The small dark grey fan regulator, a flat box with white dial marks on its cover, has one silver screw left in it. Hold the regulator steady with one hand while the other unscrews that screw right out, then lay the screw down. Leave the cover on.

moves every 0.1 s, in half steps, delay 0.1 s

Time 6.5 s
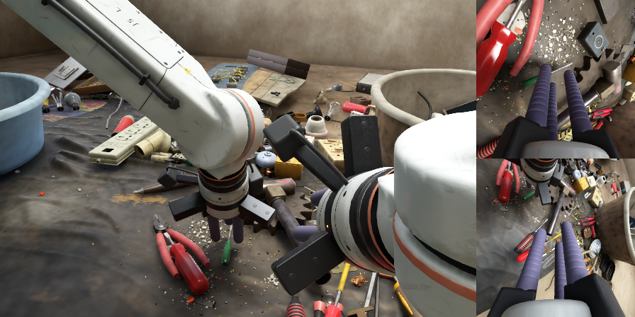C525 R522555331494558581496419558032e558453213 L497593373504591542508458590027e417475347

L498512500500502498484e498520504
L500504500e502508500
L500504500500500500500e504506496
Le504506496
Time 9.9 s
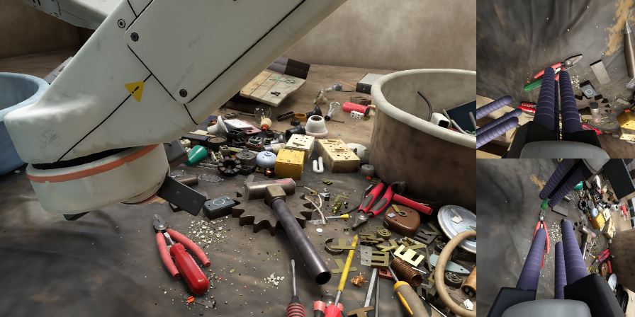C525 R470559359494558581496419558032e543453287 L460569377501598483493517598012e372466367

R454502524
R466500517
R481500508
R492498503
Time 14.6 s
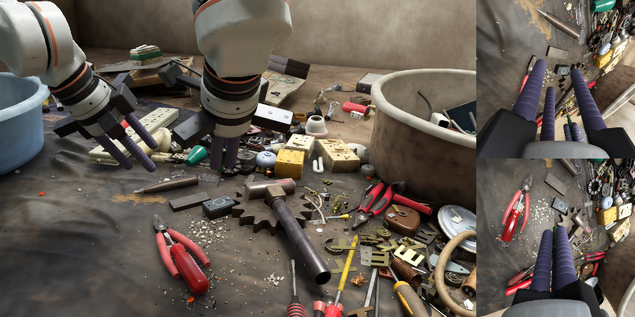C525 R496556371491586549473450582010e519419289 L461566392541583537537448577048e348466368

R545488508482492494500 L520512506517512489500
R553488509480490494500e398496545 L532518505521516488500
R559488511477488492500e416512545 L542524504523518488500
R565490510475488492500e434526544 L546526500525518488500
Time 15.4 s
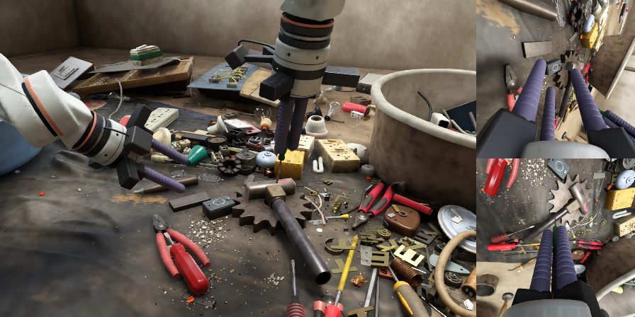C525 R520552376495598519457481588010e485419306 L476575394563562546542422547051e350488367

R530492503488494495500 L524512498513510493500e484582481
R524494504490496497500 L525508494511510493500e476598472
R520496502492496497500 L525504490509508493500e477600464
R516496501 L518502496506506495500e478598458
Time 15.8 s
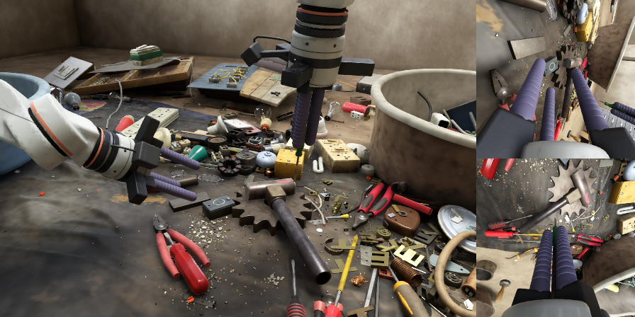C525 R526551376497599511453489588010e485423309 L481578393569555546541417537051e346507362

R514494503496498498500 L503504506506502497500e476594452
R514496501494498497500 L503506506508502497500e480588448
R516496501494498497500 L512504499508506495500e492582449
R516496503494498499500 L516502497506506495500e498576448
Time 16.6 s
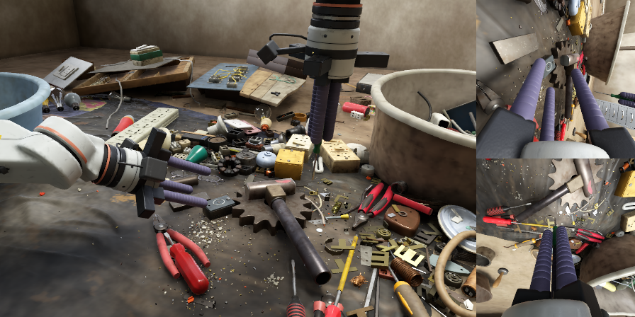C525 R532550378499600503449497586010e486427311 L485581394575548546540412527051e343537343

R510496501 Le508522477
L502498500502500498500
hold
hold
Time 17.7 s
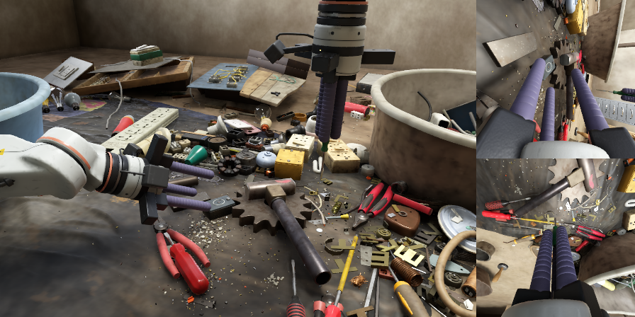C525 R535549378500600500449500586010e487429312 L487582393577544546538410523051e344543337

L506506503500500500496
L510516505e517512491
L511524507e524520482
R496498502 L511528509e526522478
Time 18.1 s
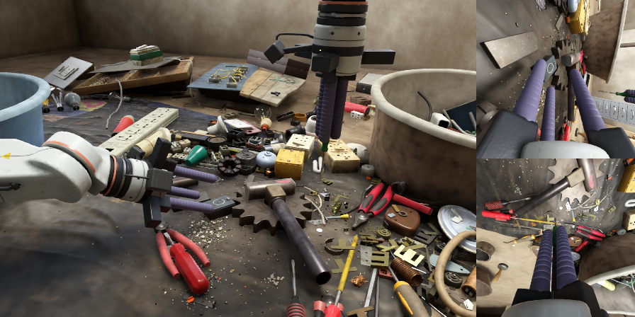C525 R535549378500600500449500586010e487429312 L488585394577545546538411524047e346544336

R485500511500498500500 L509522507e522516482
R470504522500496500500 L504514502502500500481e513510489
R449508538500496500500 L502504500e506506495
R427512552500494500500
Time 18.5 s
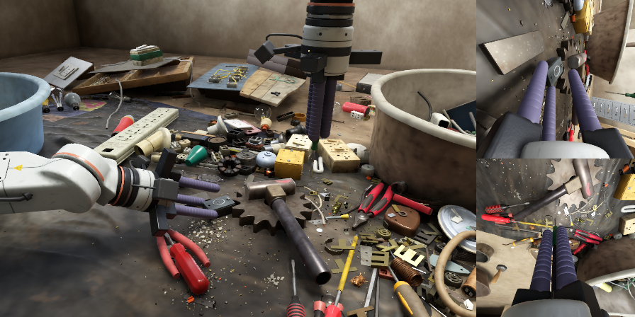C525 R528550383500600500447500585010e484431314 L490589395577544546538410523040e350547332

R417516559500492500500e480534518 L500502502
R416516561502492500500e492534517
R417516559502492500500e496538520 L500504502
R421518553502494500500e499538516 L502506500
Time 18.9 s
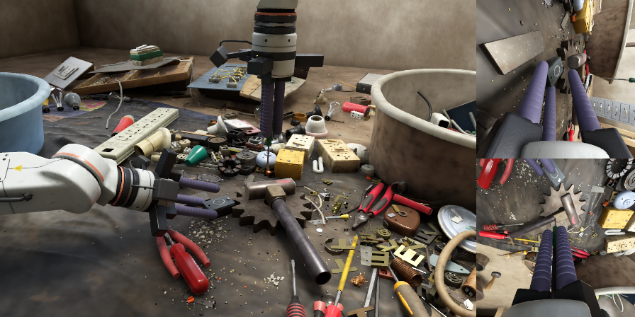C525 R512554395500600500442500582010e481437317 L490589395577544546538410523040e350547332

R437526537502496500500e495538516
R452536516502496502500e497532512 L500508500
R466542499e503524510
R475542492e503520508
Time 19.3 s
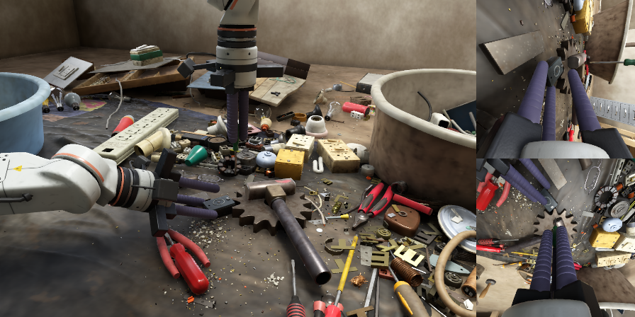C525 R499561401500600500440500580010e479444320 L490589395577544546538410523040e350547332

R485532491
R491522491
R496508496
hold
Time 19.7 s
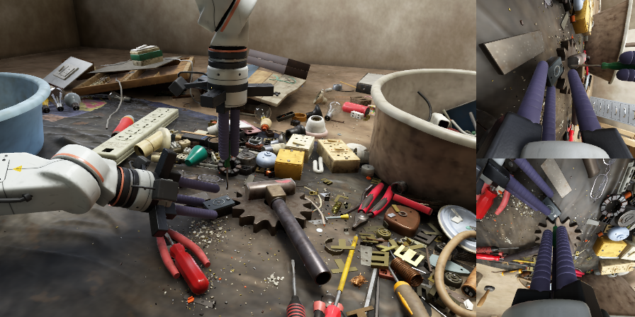C525 R496567399500600500439500580010e479446321 L490589395577544546537410523040e350547332

hold
hold
hold
hold
hold
hold
hold
L502508500500500502500
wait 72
R500502500
R502508500500498500500
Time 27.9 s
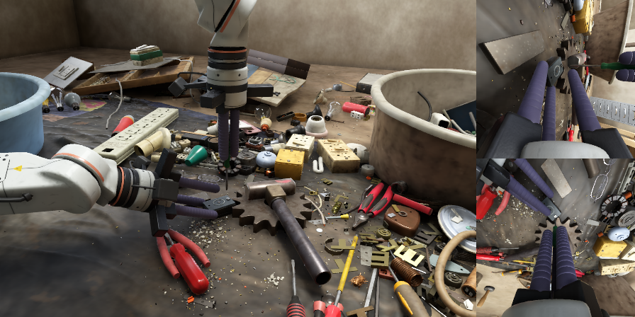C525 R496567400500600500439499580010e479446321 L490589395577544546538410523040e350547332

R504514498500496500500
R504516498500496500500
R502516498500496500500
R502512498
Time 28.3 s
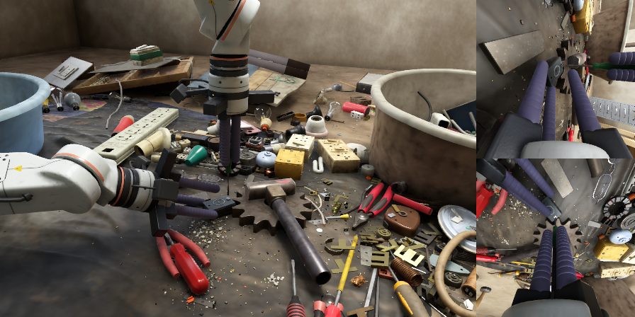C525 R497571399500600500437500578010e480448322 L490589395577544546538410523040e350547332

R502506498
hold
R500502498
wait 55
R500500500
R498500502
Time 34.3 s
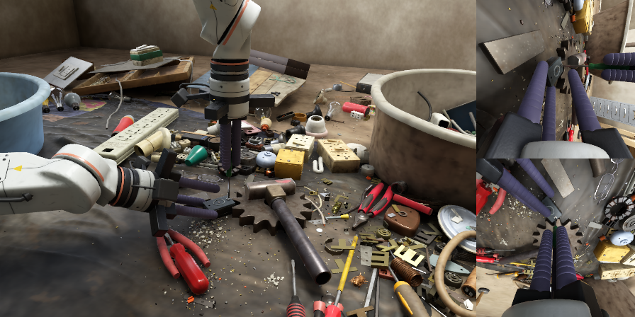C525 R497572399500600500437500578010e480450322 L490589395577544546538410523040e350547332

hold
R498500502
hold
hold
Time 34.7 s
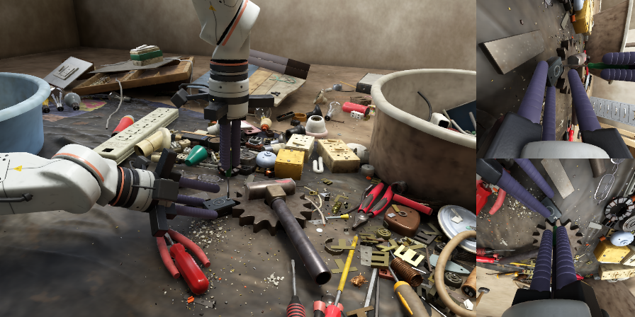C525 R497572400500600500437500578010e480450322 L490589395577544546538410523040e350547332

R500500500
R500502500
hold
hold
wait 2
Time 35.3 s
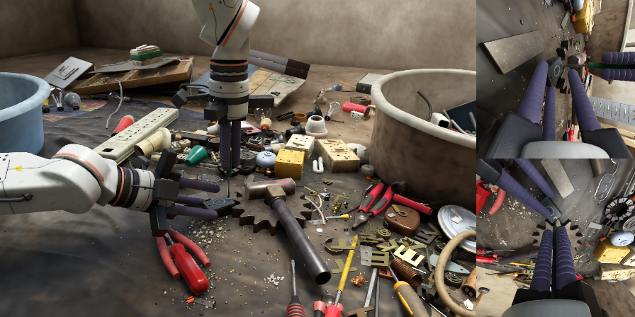C525 R497572400500600500437500578010e480450322 L490589395577544546538410523040e350547332

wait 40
R500500498500460500500
R500500498500422500500
R500500498500410500500
R500500498500406500500
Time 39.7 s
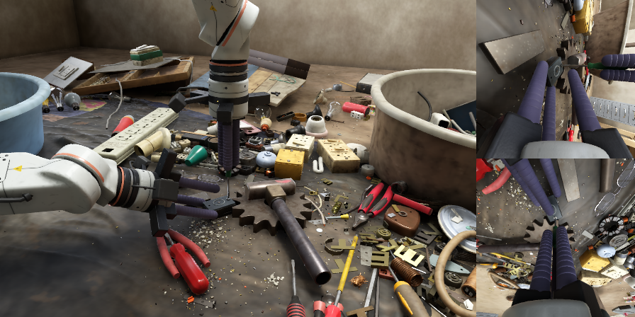C525 R497572399501600500409500541010e483450321 L490589395577544546537410523040e350547332

R500500498500406500500
R500500498500408502500 L500508502
R500500498500408502500
R500500498500406500500
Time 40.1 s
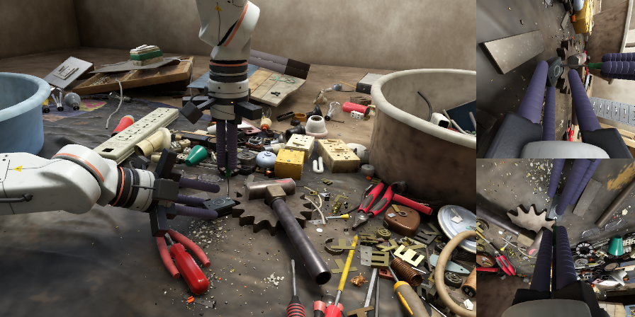C525 R497572399500600501402500481010e488450320 L490589395577544546537410523040e350547332

R500500498498402498500
R500500500498402500500
R500500500500404500500
R500500500500404500500
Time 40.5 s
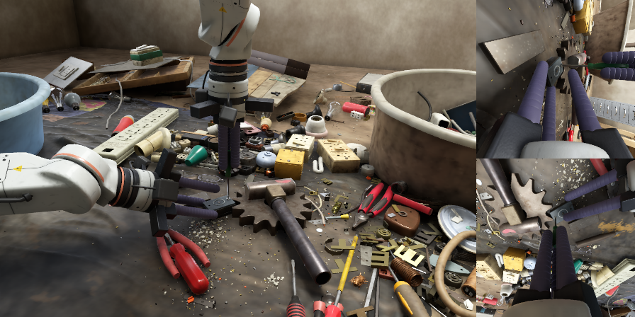C525 R497572399500600500448500415010e496452319 L490589395577544546537410523040e350547332

R500500500500406500500
R502500500500408500500
R500500498500406500500
R500500498500406500500
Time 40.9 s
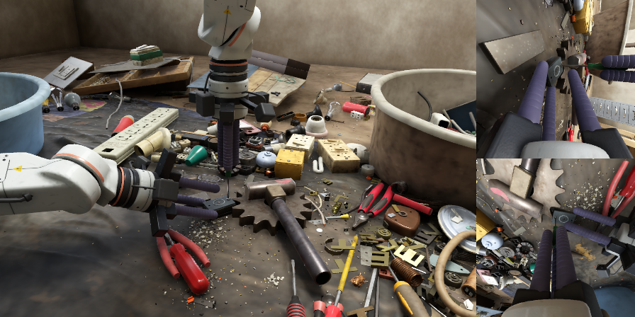C525 R497572399500600500507500400010e501454318 L490589395577544546537410523040e350547332

R500500500500408500500
R500500500500408500500
R500500500500406500500
R500500500502406500500
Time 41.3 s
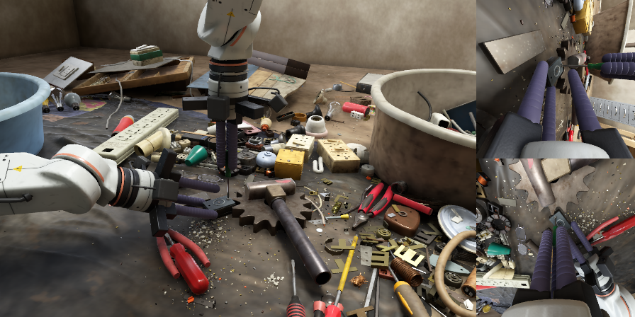C525 R497572399500600500577500436010e508458316 L490589395577544546537410523040e350548332

R500502500502428500509
R500502500500466500500
hold
hold
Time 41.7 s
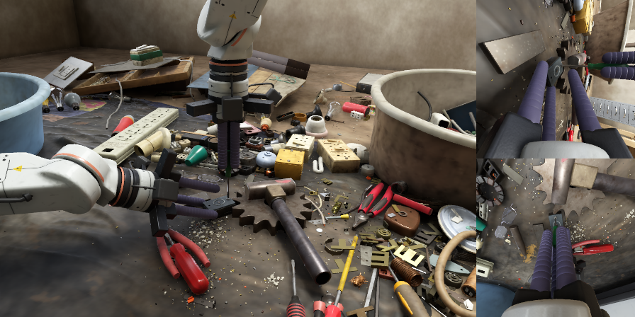C525 R497572399500600500593500464011e510459315 L490589395577544546537410523040e350547332

hold
hold
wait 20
R500502500500540500500
R500502500500580500500e486496505
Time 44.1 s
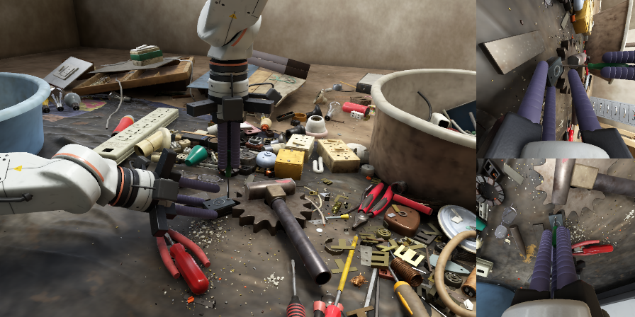C525 R497572399500600500592500460011e510459315 L490589395577544546537410523040e350547332

R500502500500592500500
R498502500500594500500
R500502500502596500500
R498502498502596500500
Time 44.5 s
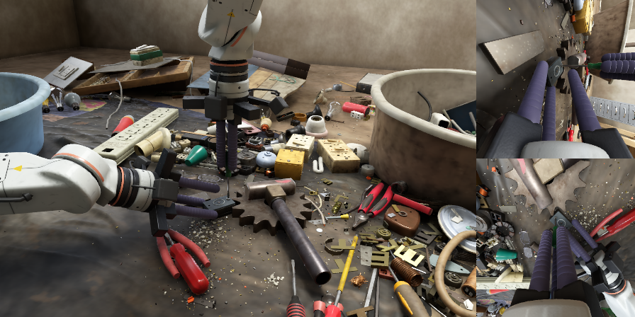C525 R497573399500600500537500407012e505456317 L490589395577544546537410523040e350547332

R500502500500594500500
R500502500500594500500
R500502500500594500500
R498502500500594500500
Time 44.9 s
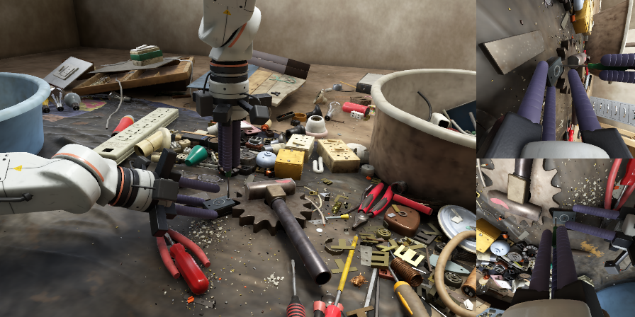C525 R497573399500600500467500406012e498453319 L490589395577544546538410523040e350547332

R498502500500594500500
R500502500500592500500
R500502500500592500500
R500502500500594500500
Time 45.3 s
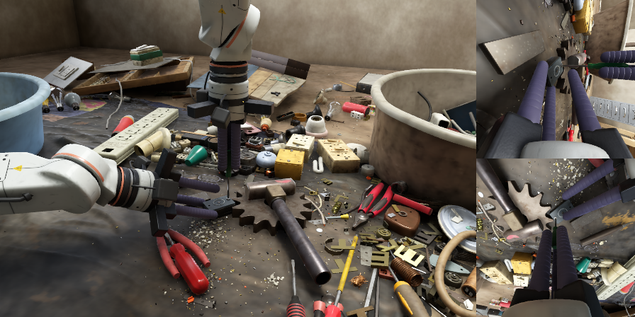C525 R497573399500600500418500442012e493452320 L490589395577544546538410523040e350547332

R500504498502594500500
R500504498502592500500
R498502500500592500500
R498502500500592500500
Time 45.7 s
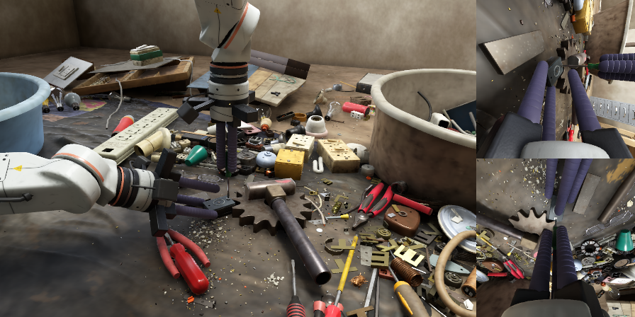C525 R497573399500600500401500510012e487450321 L490589395577544546538410523040e350547332

R500502500500594500500
R500502500500594500500
R500500498500592500500
R498500500502590500500
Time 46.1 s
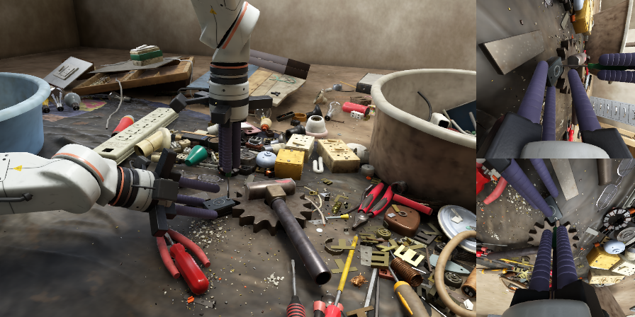C525 R497573399500600500438500579012e480451322 L490589395577544546537410523040e350547332

R500500500500584500490
R500500500500550500500
Re506504501
hold
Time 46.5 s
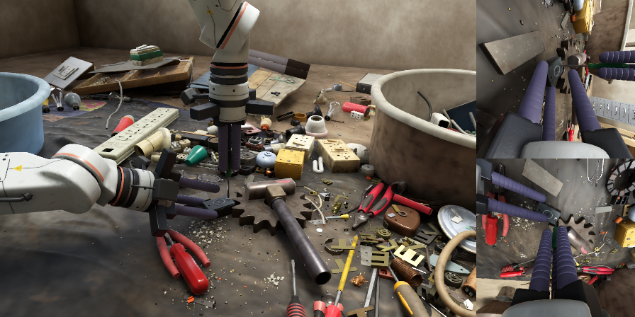C525 R497573399500600500473500596011e477451323 L490589395577544546538410523040e350547332

R498500500500494500500
R500500500500466500500e520502498
R500500500500434500500
R500500500500416502500
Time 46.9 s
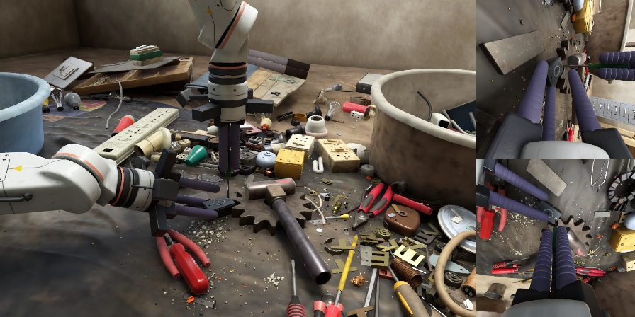C525 R497573399501600500449501586010e481451322 L490589395577544546538410523040e350547332

R500500500500410502500
R500500500502406502500
R500500500502404500500
R500500500500404500500
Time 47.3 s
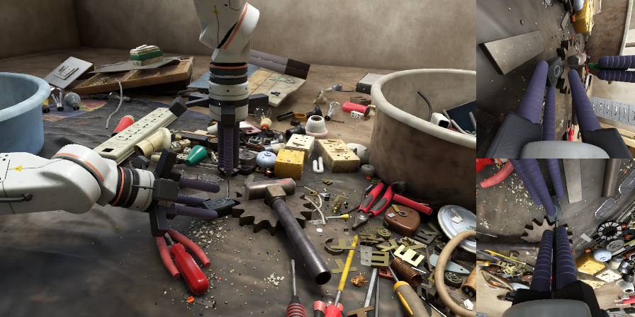C525 R497573399501600500405500533010e487451321 L490589395577544546537410523040e350547332

R500500500500406502500
R500500500500406502500
R498500500500404500500
R498500498500404500500
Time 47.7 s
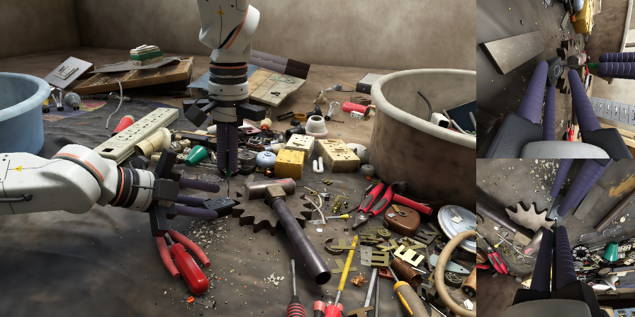C525 R497573399500600500404500470010e492451320 L490589395577544546537410523040e350547332

R500500498500404502500
R500500498500404502500
R500500500500406502500
R498500500500406500500
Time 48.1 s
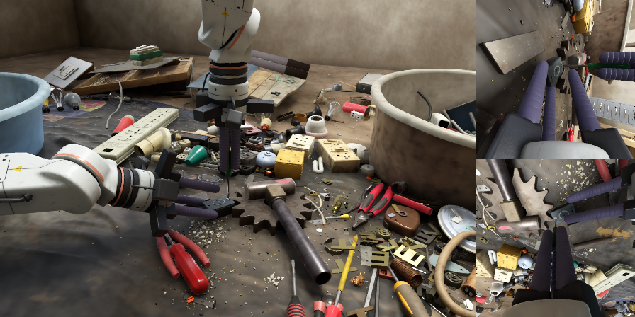C525 R497573399500600500456500410010e499453318 L490589395577544546537410523040e350548332

R498500498500404500500
R500500498500406500500
R500500500498408500500
R500500500498408500500
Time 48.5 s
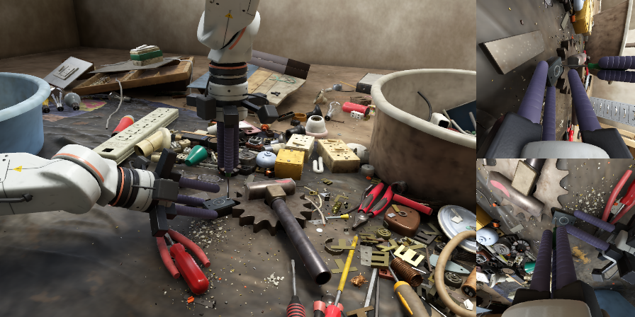C525 R497573399501600501517500401010e504455317 L490589395577544546537410523040e350548332

R500500498500408502500e531526493
R500500498500408502500
R500500498500408500500
R498500498498408500500
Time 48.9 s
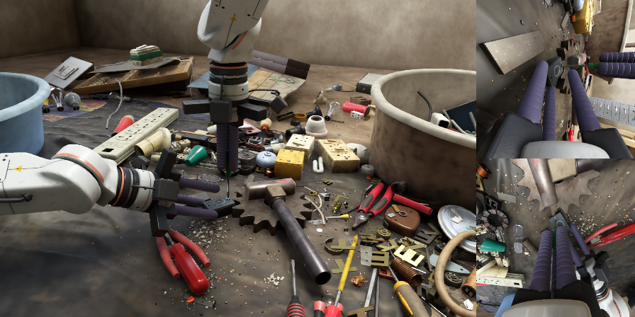C525 R497573399500600501576500436010e509459316 L490589395577544546537410523040e350547332

R500500498498410500500
R500500498500412500500
R500500498500418500509e518528496
R500500500498448500500
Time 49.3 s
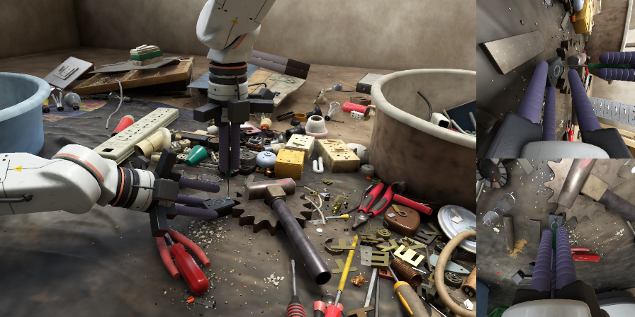C525 R497573399500600501600500497010e513463314 L490589395577544546537410523040e350547332

hold
hold
hold
hold
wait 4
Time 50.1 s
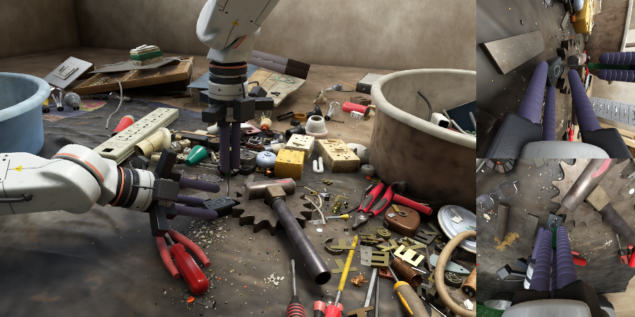C525 R497573399500600500599500512011e515465314 L490589395577544546537410523040e350547332

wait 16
R500500498500536500500
R500500498500574500500
R500500500500588500500
R500500500500588500500
